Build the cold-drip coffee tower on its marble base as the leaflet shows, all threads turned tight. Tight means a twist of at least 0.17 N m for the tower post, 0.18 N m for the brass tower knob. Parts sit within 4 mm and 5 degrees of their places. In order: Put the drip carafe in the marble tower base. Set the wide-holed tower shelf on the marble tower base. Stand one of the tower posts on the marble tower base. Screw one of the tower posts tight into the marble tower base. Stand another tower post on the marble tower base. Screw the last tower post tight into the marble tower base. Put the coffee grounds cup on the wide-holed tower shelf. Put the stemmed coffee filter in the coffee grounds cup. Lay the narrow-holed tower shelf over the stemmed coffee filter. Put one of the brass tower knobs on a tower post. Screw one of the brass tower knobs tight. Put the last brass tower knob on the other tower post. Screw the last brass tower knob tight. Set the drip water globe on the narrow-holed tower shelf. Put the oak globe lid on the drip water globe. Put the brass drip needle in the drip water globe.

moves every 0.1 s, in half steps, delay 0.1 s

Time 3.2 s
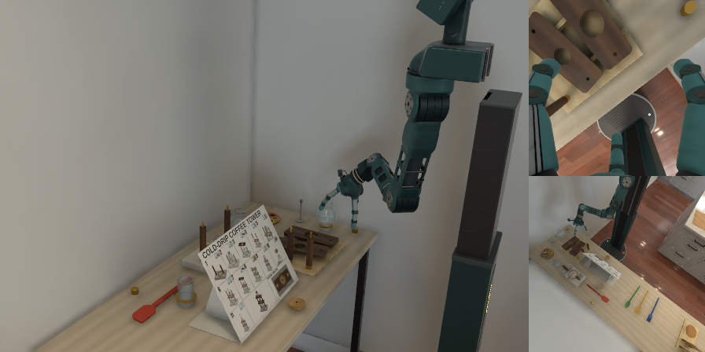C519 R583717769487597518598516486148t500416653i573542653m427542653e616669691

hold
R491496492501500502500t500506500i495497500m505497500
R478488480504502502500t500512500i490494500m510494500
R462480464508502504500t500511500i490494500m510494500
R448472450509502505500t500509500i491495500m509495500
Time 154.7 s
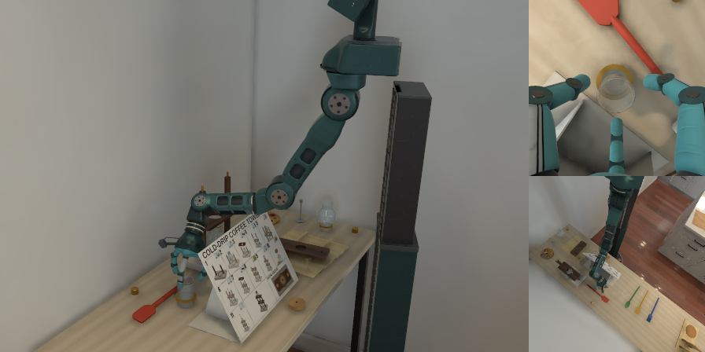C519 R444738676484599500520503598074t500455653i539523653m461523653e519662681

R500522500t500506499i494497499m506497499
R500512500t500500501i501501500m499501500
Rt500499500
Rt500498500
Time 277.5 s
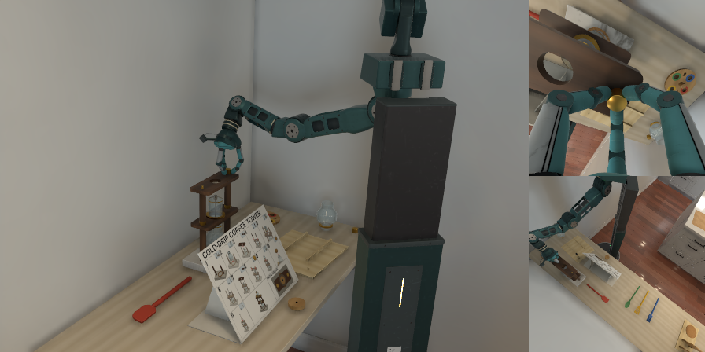C519 R472680775500600500560500580018t500484650i514508650m484509650e536633752

R500496500500600500500t500514493i479488487m523487486
R500496500500608500500
R500498498500612502500t500517491i475486483m526485483
R500498498502612502500t500519489i473485481m528484480
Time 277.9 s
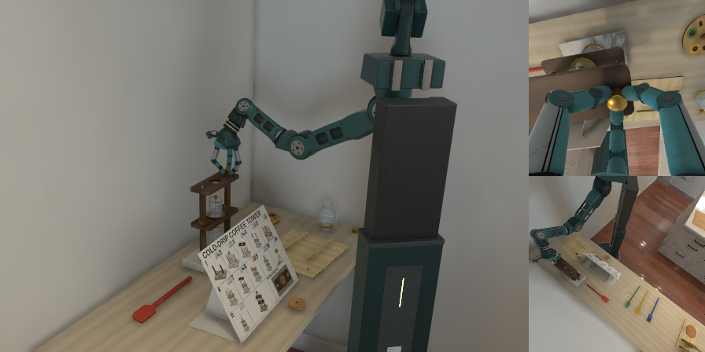C519 R472680775500600500598500519019t500483650i515508650m484509650e541647746

R500496498500584500500t500509495i486492492m514492492
R500496498500540500500t500499500i500500501m500500501
R500496498500482500500t500499500i501500500m499501500
R500498498500430500500t500498500i501501500m499501500
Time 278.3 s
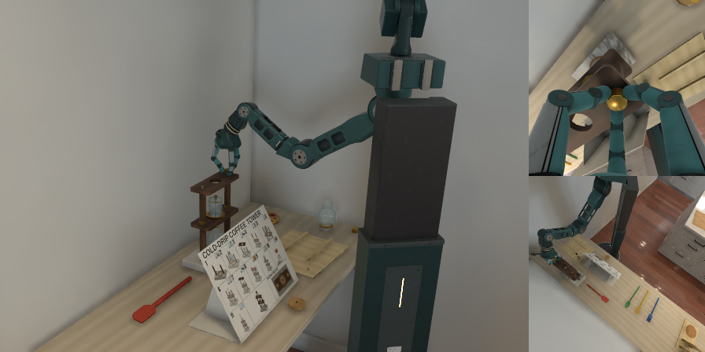C519 R472680775499600500599501488023t500481650i517510651m482510651e541650742

R500500500500398498500t500498500i501500499m499501499
R500500500500388500500t500501500i498499499m501499500
R500500500500388500500
R500500500500390500500i497498499m502499500
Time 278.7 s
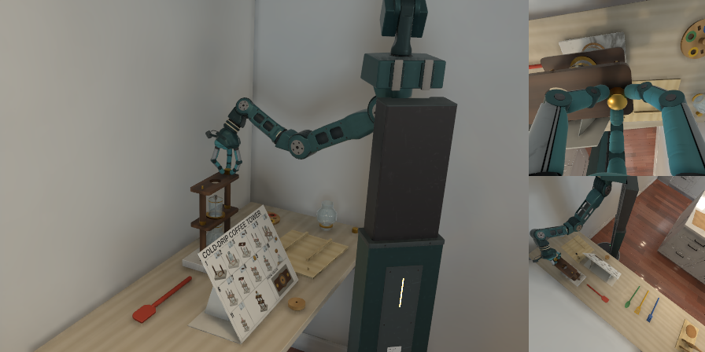C519 R472680775500600500581500559024t500481650i517510651m482510651e539641749

R500498500498414500500t500500501i497498499m503498499
R500498500498456502500t500512495i483490491m517490490
R500500500500510502500t500521488i472484480m529483480
R500500500500562500500t500516491i478487485m524486485
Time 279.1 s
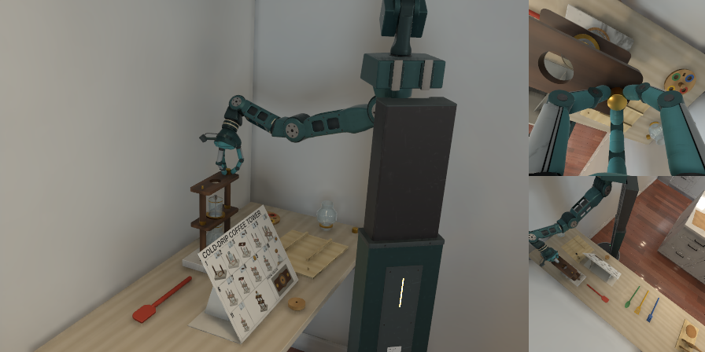C519 R472680775499600500557501582019t500483650i515509650m483510650e536632752

R500498500500594500500t500514492i479488487m522487487
R500498500500606500500
R500498500502610500500t500517491i476486484m525486484
R500498500500612500500t500520488i473484480m528484480
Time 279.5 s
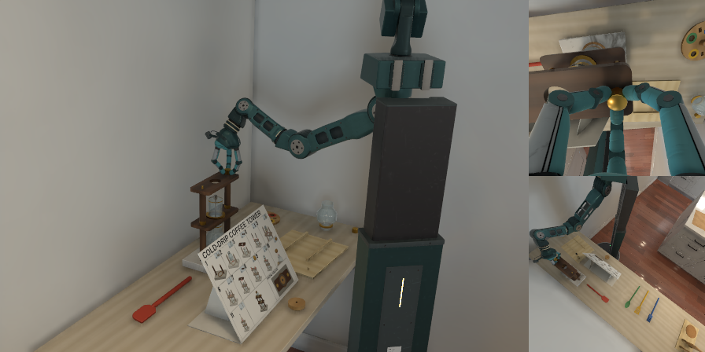C519 R472680775500600500597500525019t500483650i515509650m483510651e541646746

R500498498500596502500t500522487i470483477m531482477
R498496498500556502500
Rm530483478
Rt500520488i471483478m528484479
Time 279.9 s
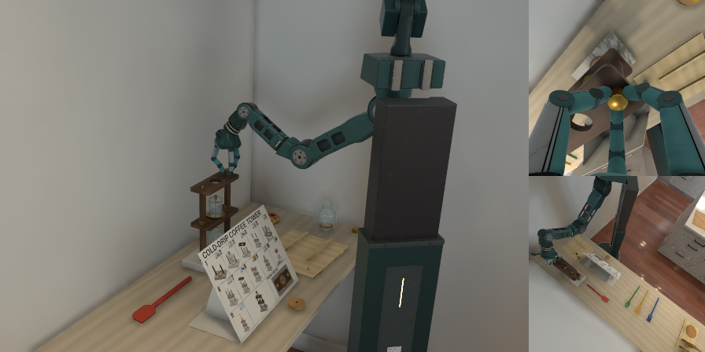C519 R472680775499600500598501481018t500484650i515509650m484509650e541651742

Rt500519489i472484479m528484480
Rt500512494i482490489m518490490
R500496500t500502499i496498499m503498499
R500496500500482500500t500499500i501500500m499500500
R500498500500442500500t500499500
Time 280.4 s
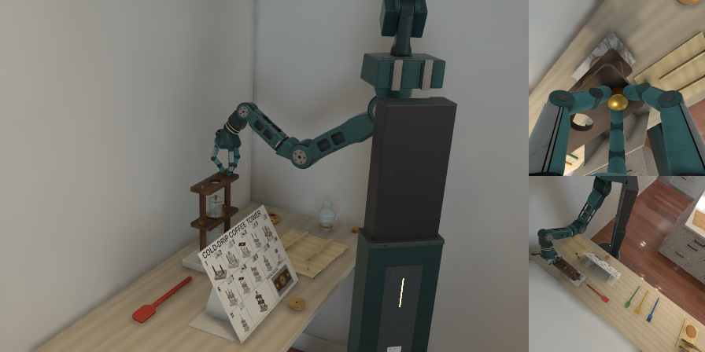C519 R472680775499600500599501485022t500482650i517510651m482510651e541650742

R500500500500406500500t500499499i501500499m499500499
R502500500500390500500t500498499i501500499m499501499
R500500500500388500500t500501499i498499499m502499499
R500500502500390500500t500496503i502501502m498501502
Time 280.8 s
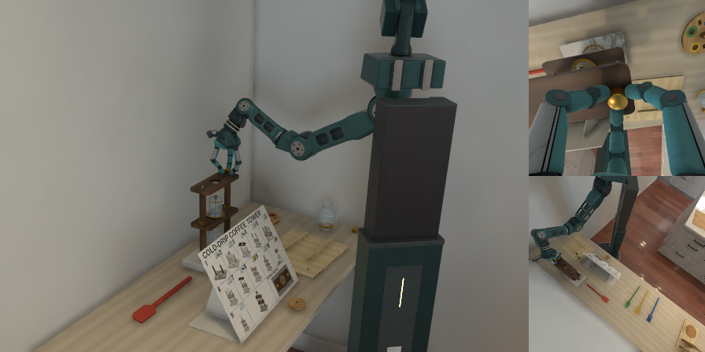C519 R472680775500600500584500554025t500480650i518510651m481511650e539642749

R500500500498404500500t500500501i495497499m504497499
R500500500498444500500t500511495i483490490m518490490
R500500500500494500500t500525486i469482478m531482478
R500500500500548500500t500525485i468482475m533481475
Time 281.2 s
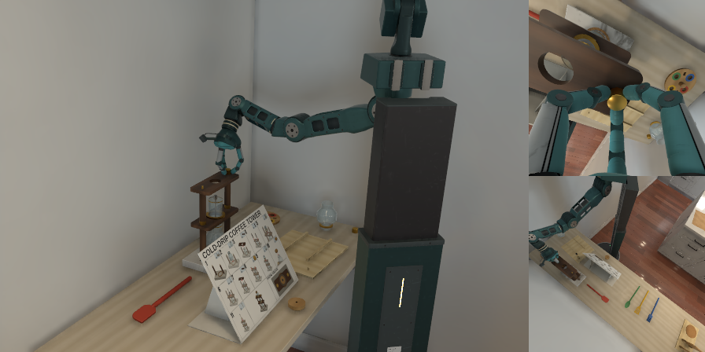C519 R472680775500600500555500583019t500483649i515509650m483510650e536631753

R500496500500584500500t500523487i470483477m532482476
R502496500500604502500
R502496498502610502500
R502496498502612500500
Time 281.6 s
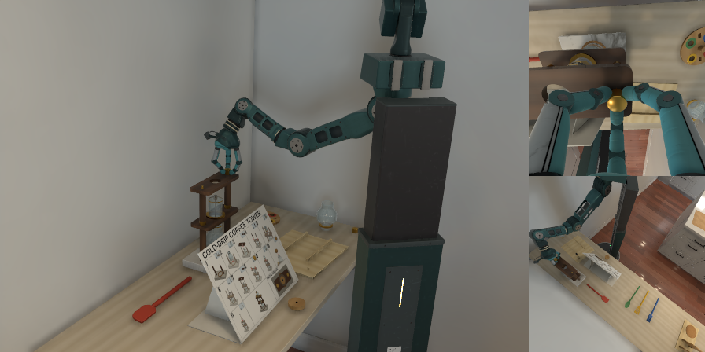C519 R472680776500600500595500531018t500484649i514508649m484509650e541646747

R500496498500606500500t500517491i476487485m525486484
R500496498500568502500t500506497i491495496m509495496
R500496496500518502500t500499500i499500500m500500501
R500496498500458500500t500499500i500500499m499500500
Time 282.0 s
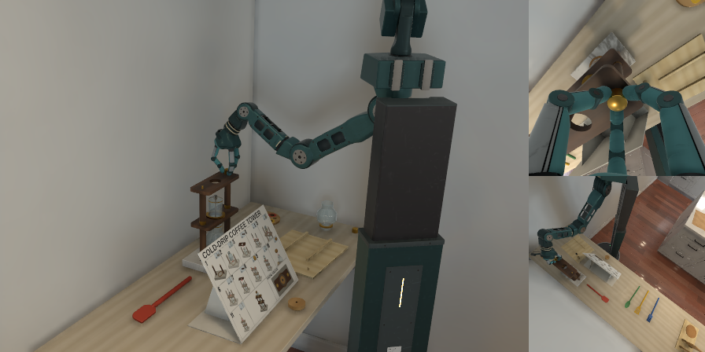C519 R472680775499600500599501483021t500482650i516509651m483510651e542651742

R500498498500414498500t500499499i500500499m499501499
R500500500500392498500t500499500i500500499m499501499
R500500500500388500500t500502499i497498499m502499499
R500500500500390502500t500496502i501501501m499501501
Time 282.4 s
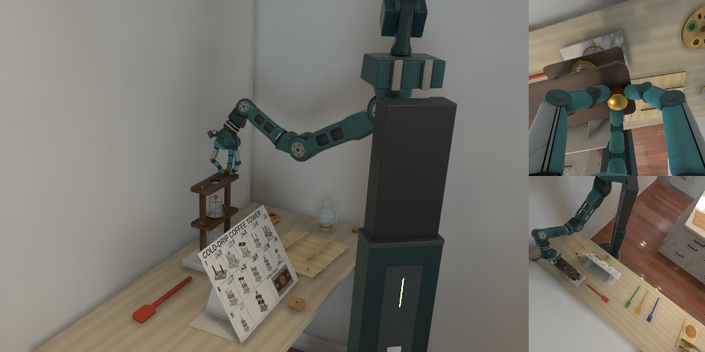C519 R472680775500600500587500549024t500481650i517510650m481511651e539642748

R500500500498396502500t500503500i493496498m507496498
R500498500498432500500t500512495i482490490m519489490
R500498500500478500500t500523487i471483479m530483479
R500498500502532500500t500522487i472484479m529483479
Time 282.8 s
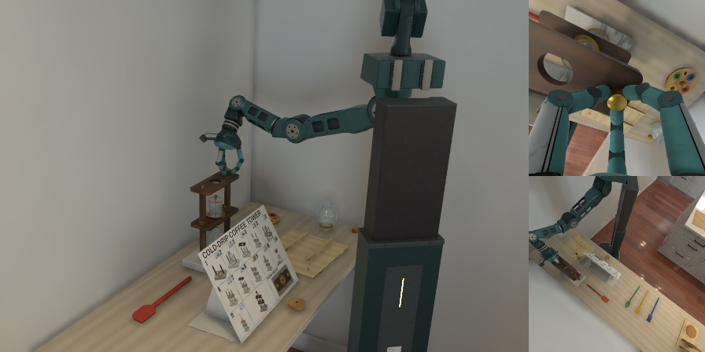C519 R472680775500600499554501584019t500483650i515509650m484509650e536631753

R500496500502576500500t500516491i477487484m524486484
R500496500500600500500t500514493i480488487m521488487
R500496500500608502500i479488486m522488486
R500496500500612502500t500517490i475486482m525486482
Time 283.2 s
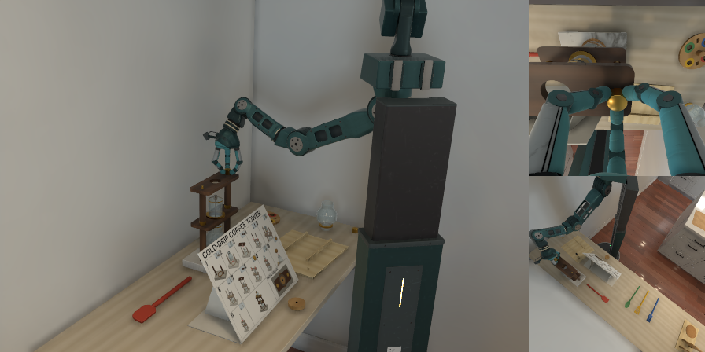C519 R472680775500600500593500537019t500483650i515508650m484509650e540645747

R500496498500612500500t500518490m525486483
R500496498500580500500t500508496i488493493m512493493
Rt500499500i500500501m500500501
R500496498502476500500i501500500m499501500
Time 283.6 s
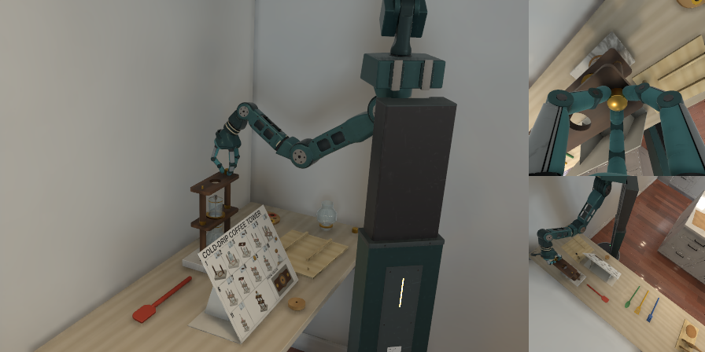C519 R472680775499600500598501482021t500482650i516509651m483510651e541651742

R500498498502426500500t500498500i501501500m499501500
R500500500500396500500t500498500m499501499
R500500502498388498500t500501500i497498499m502499500
R500500502498388500500t500497502i502501501m497502502
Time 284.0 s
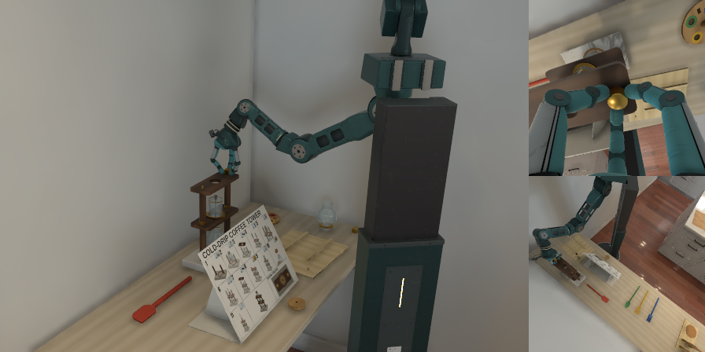C519 R472680775500600500590500544025t500480650i517510651m481511651e540644748

R500500500500390500500t500498501i498499499m501499500
R500500498500418502500t500508497i487492493m513492493
R500498498t500521490i473485483m527484483
R500500500498518500500t500526485i468481475m533481475
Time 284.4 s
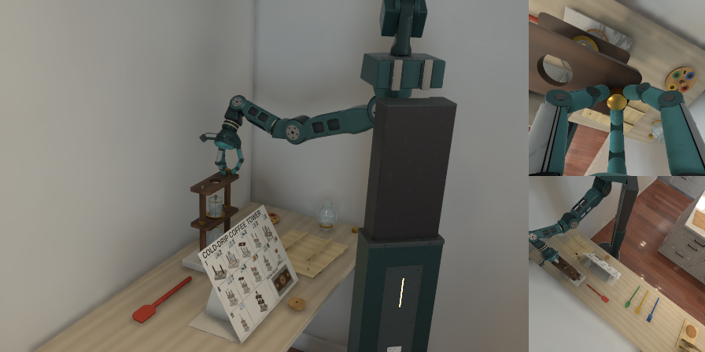C519 R472680775499600500553500585020t500482650i515509650m483510650e536631753

R500498500500564498500t500523486
R500496498500594500500m531482476
R500496498500608500500
R500496498500612502500
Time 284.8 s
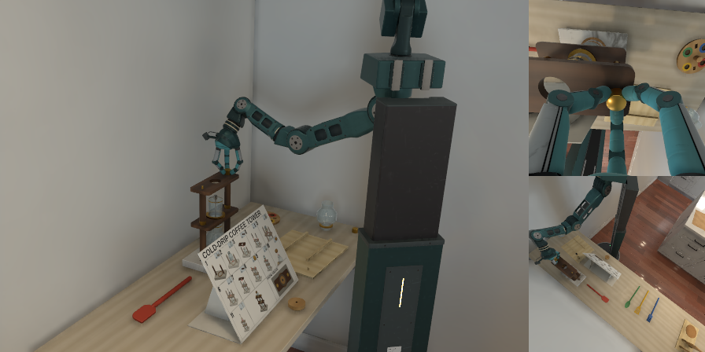C519 R472680776500600500591500542018t500483650i514508650m484509650e540644748

R500496498500614502500
R498496496502594502500
R498496496502552502500
hold
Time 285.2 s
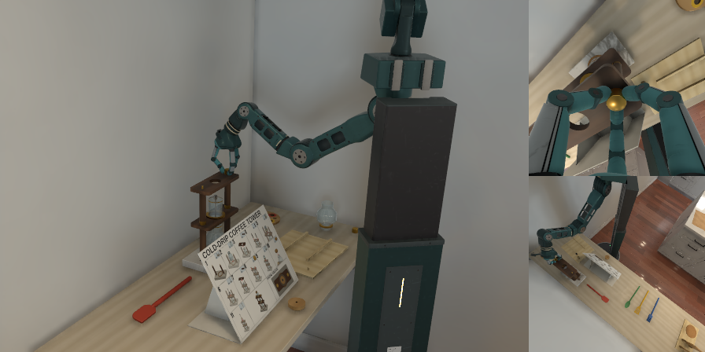C519 R473680776499600500598501482018t500483650i514508650m484509650e542651742

R496496498500502500500
hold
hold
R500500498500500500500
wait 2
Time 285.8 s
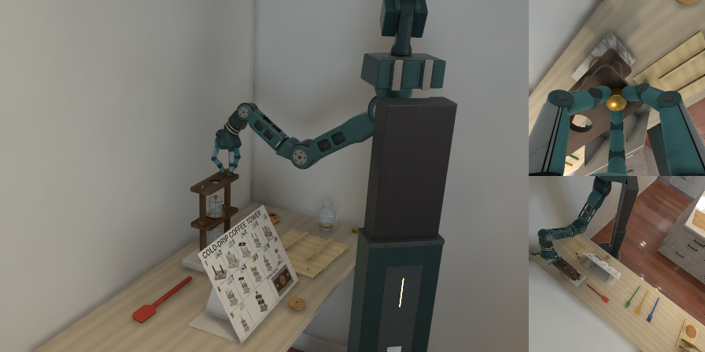C519 R473680776500600500598500480018t500483650i514508650m484509650e541651742

hold
R500500498500500500500
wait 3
R498498498500498500500t500518490i476486484m524487484
R496496498500488500500t500506497i491495496m509495496
R496496496500452500500t500499500i500500501m500500501
R498496498500412500500t500499500i501500500m499500500
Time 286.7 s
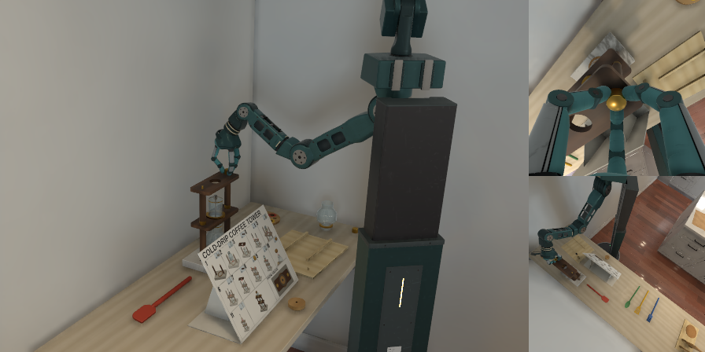C519 R472680775500600500599500486020t500482650i515509650m483510651e541650743

R498498498500390500500t500498500i500500499m499501499
R498500500498388502500t500501500i498499499m501499499
R500500502498390502500i497498498
R500498502498396500500t500497502i502501501m497502501
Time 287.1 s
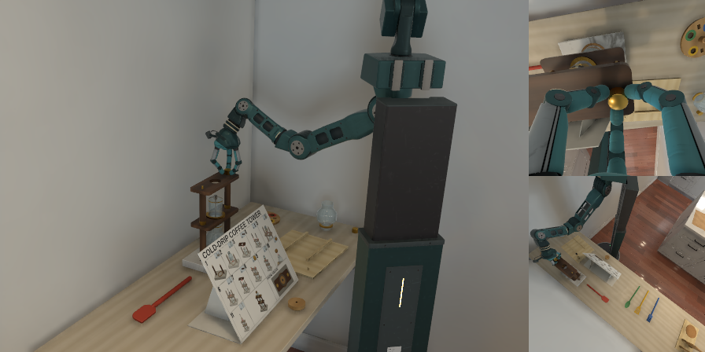C519 R472680775500600500582500557024t500481650i517510651m482511651e538639750

R500498500498430500500t500499501i498499500m502499500
R500498498500478500500t500511495i484491492m517490492
R500502500500534500500t500523487i471483480m530483480
R500500500500576500500t500525485i468482475m532481475
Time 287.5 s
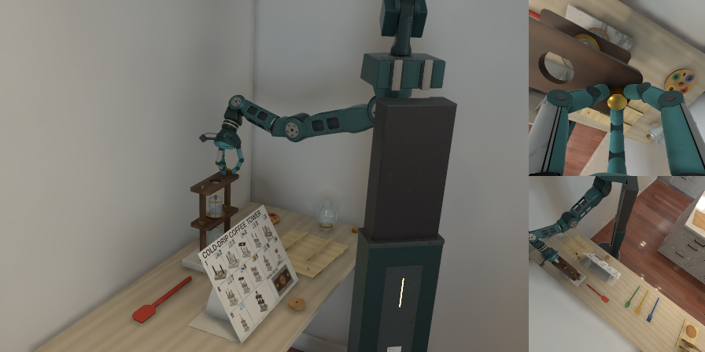C519 R472680775500600500556500583020t500482650i515509651m483510651e536633752

R500498500500600502500t500522487i470483477
R502496498502608502500t500522487
R502496498502612500500m531482476
R500496498500612500500t500520489i473485480m529484480
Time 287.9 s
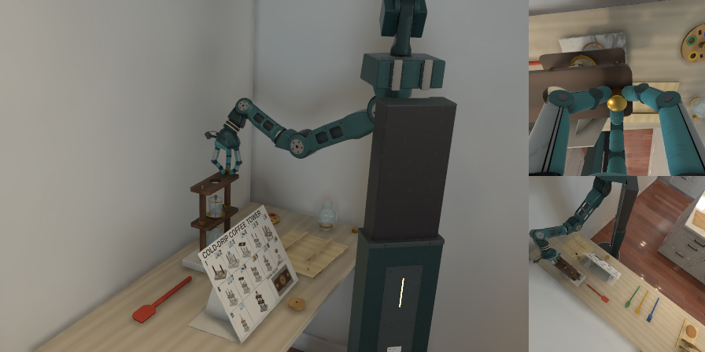C519 R472680776500600500596500527018t500483650i514508650m484509650e541648745

R500496498500580502500t500509496i487492493m514492493
Rt500499500i500500501m501500500
R500496496500476500500t500499500i501500500m499500500
R500498498500426498500t500499499i501500499m499501499
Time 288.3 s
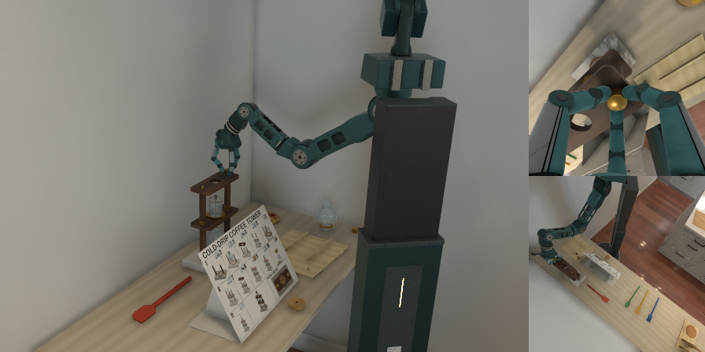C519 R472680775499600500599501484022t500482650i516509651m482510651e542650742

R500500500500396498500t500499499i500500498m499501499
R500500500500388500500t500501500i497498499m501499500
R500500500500388500500t500498502i502501501m497502502
R500500500500392500500t500499501i498499500m502499500
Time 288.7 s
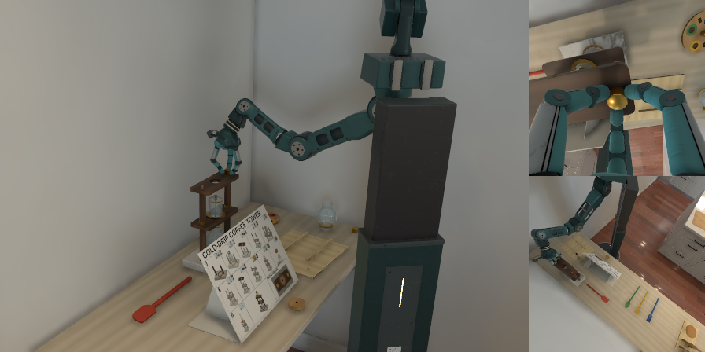C519 R472680775500600500585500553024t500480650i517510651m481511651e539640750

R500498500498420500500t500508496i486492492m514492492
R500498500498462502500t500521489i472484482m528484482
R498498500500516502500t500525486i468481475m533481476
R498496500502564500500
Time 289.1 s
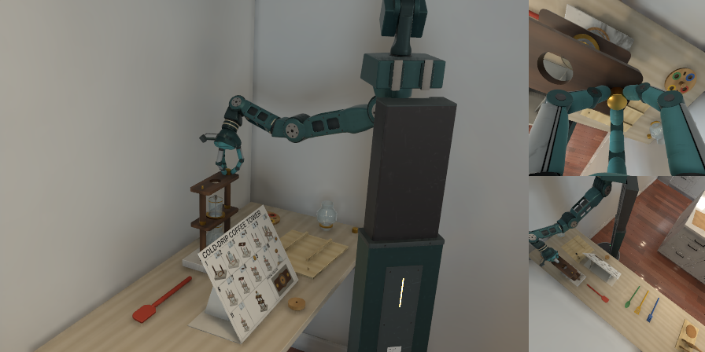C519 R472680775500600499554501584019t500483650i515509650m484510650e536633752

R498496500502596500500i469482476m531482477
R500496500500610502500
R500496500500612502500
R500496500500612502500
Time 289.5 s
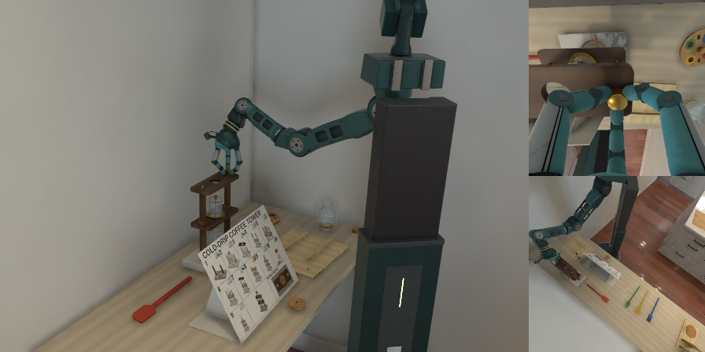C519 R472680775500600500595500533019t500483650i515509650m484509650e541647746

R500496500502592502500t500513493i481489488m518489489
R500496498502550500500t500501499i498499499m502499499
R500496498500494500500t500499500i501500500m499500500
R500496500500438500500t500499500i501500500
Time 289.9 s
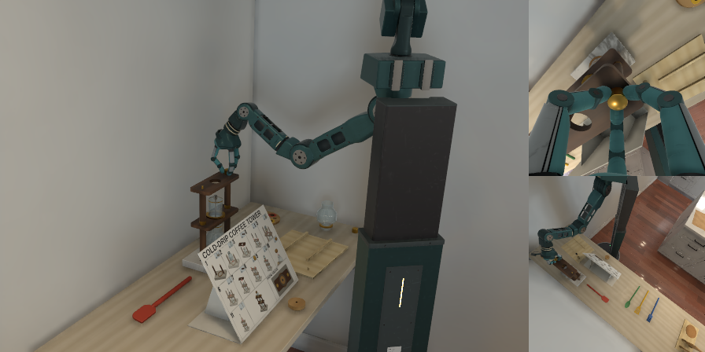C519 R472680775500600501598500482022t500482650i517510651m483510650e541650742

R500498500500404500500t500498500i500500499m499501500
R500500500500390500500
R500502500498388500500t500502499i497498499m502499499
R500500502498390500500t500496503i503502502m499501502
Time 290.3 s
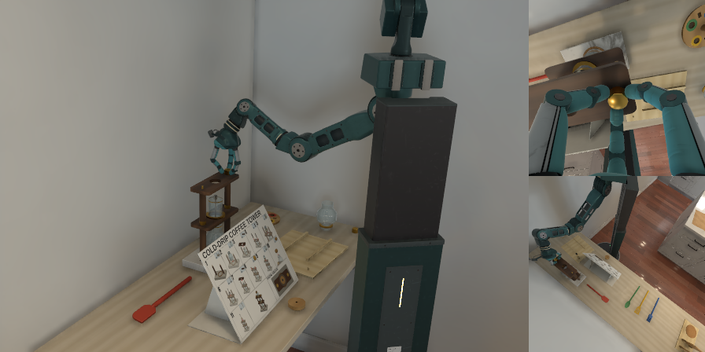C519 R472680775500600500588500547025t500480650i518510651m481511651e539641749

R500498500500408500500t500501500i495497498m505497498
R500498500500448502500t500513494i481489489m519489489
R500500498500498500500t500526485i468482477m532481477
R500500500500552500500i470483478m531482477
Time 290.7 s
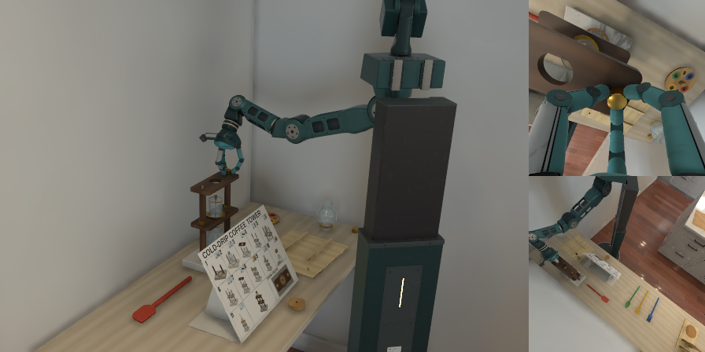C519 R472680775499600500553501585020t500482650i515509650m483510650e536632752

R500498500500588500500t500517491i477487485m525486484
R502496500500606500500t500514493i480488487m523487486
R500496498500610500500t500516492i478487486m525486485
R500496498500612500500t500519490i474486482m528484481
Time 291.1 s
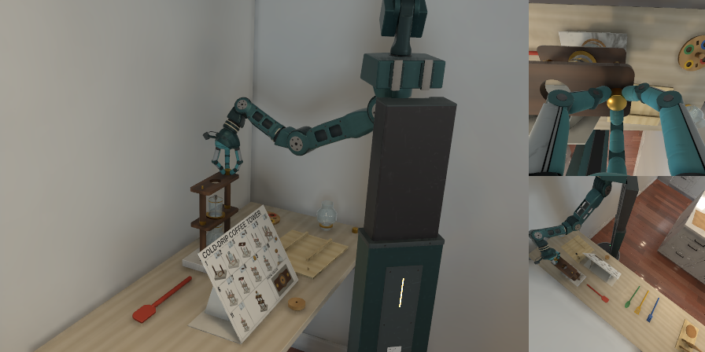C519 R472680776500600500592500538019t500483650i515508650m483510650e541646747

R500496496500602502500t500522488i471484479m531482477
R500496496502564502500t500523486i470483476m532482475
hold
R498496498500504500500i470483477
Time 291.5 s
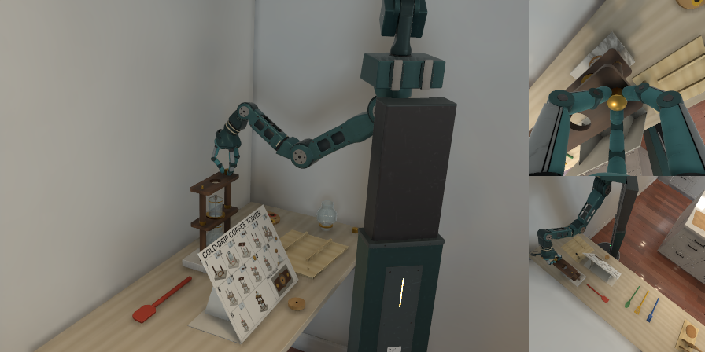C519 R472680776499600501598501481019t500483650i515508650m484509650e542651742

hold
hold
Rt500516491i477488485m524487484
R498496496500490500500t500505498i493496497m508496497
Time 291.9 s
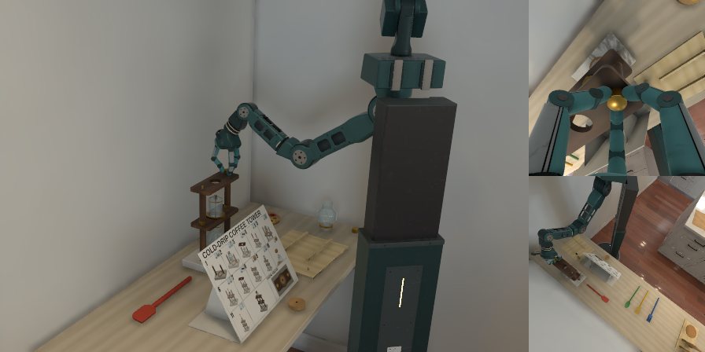C519 R472680776499600500598501481018t500484650i515508650m484509650e541651742

R500496496500452500500t500499500i501500500m499500500
R500498498500412498500t500499500
R500500498500392498500t500499499i501500499m499501499
R500500500500388500500t500501499i498499499m501499499
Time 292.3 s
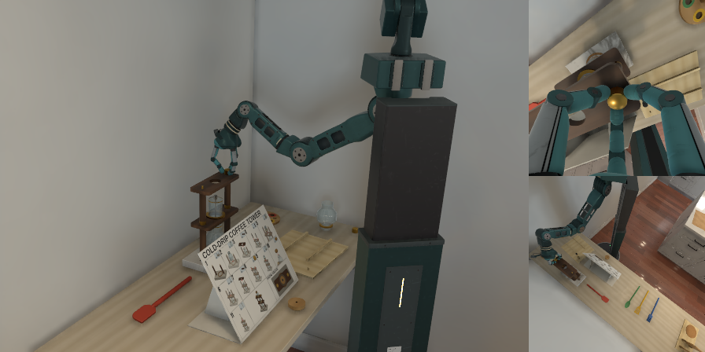C519 R472680775500600501598500521024t500481650i517510651m482511651e540646746

R500498500498390502500t500502499
R500498500498396500500t500497502i500500501m500500501
R500498500498432500500t500507498i488493495m512493495
R500498500500476500500t500517492i476486485m525486485
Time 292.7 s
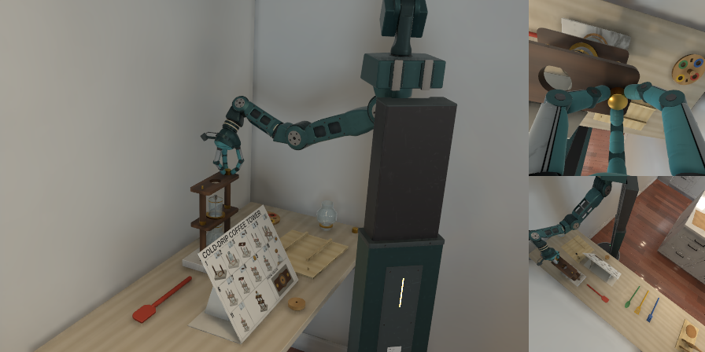C519 R472680775500600500557500582025t500480651i517510651m481511651e535631752

R500500500500532500500t500524486i469482476m532481476
R500500500500576500500t500518489i475486482m526485481
R502496500500602500500t500514493i480489487m522487486
R502496500502610500500t500514493i479488487
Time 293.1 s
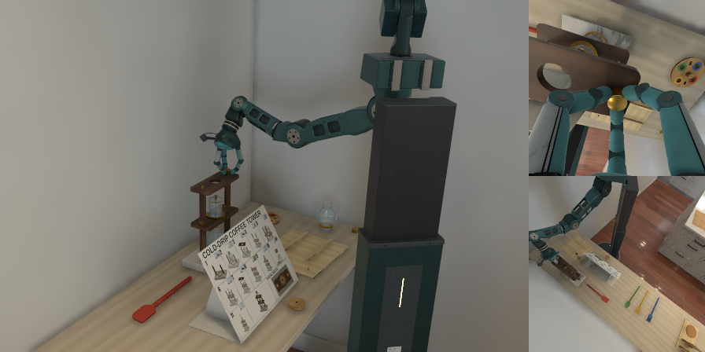C519 R472680775500600500579500562019t500483649i515508650m483510650e539641749

R500496498502612500500t500517490i476486483m526485482
R500496498502612502500
R500496498500580502500t500508496i488493493m512493493
Rt500499500i500500501m500500501
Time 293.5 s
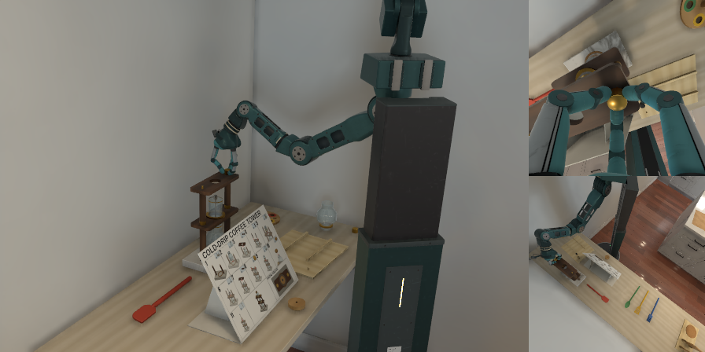C519 R472680776500600500599500489019t500483649i515509650m484510650e542650742

R500496498500476500500t500499500i501500500m499501500
R500498498502424498500t500498500i501501500m499501500
R500500500500396498500t500498500m499501499
R500500500500388500500t500496502i503502501m498501501
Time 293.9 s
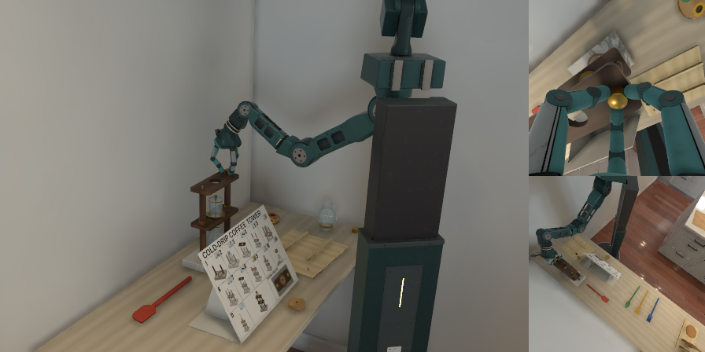C519 R472680775500600501599500515025t500480650i518510651m481511651e541646746

R500500500498388500500t500495503m497502502
R500500500498390500500t500501500i495497498m505497499
R500498500498420502500t500511495i484491492m516491492
R500498500498462502500t500504501i498499501m503498501
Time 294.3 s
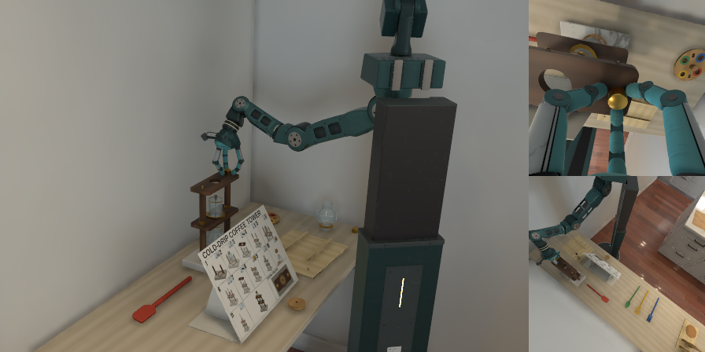C519 R472680775500600500560500580026t500478651i517510651m482511652e536632752

R500500500500516500500t500506498i490494495m511494495
R500500500502564500500t500516491i477487484m524486484
R500502500502596500500t500515491i479488486m522487485
R500500500500608500500t500512494i482490489m519489488
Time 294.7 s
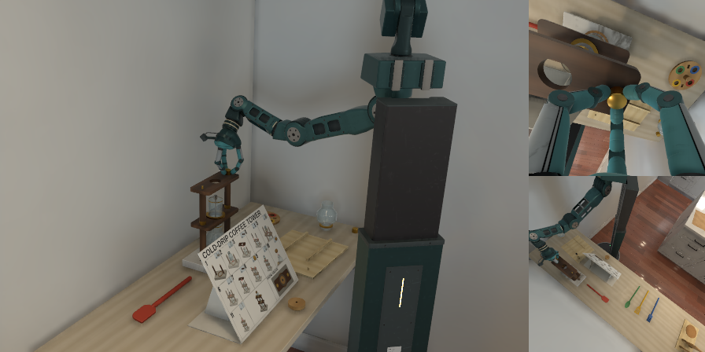C519 R472680775500600500575500566020t500482650i515509650m484509651e539641750

R500498500500612500500t500516492i477487485m524487485
R500498498500612500500t500520488i472484479m529484479
R498498498500592502500t500512494i483491490m517490490
R498496498500548502500t500501500i498499500m502499500
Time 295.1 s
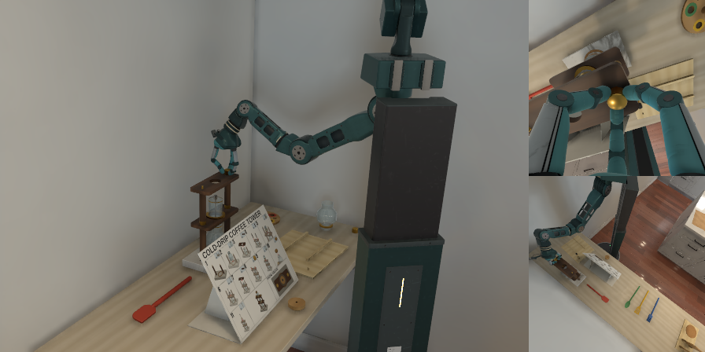C519 R472680775500600500600500494019t500483650i515509650m484509651e541650742

R500496498502494500500t500499500i501500500m499500500
R500498498502438498500t500498500i501501500m499501500
R500500500500402498500t500498499i501501499m499501499
R500500502498388500500t500498500m498501500
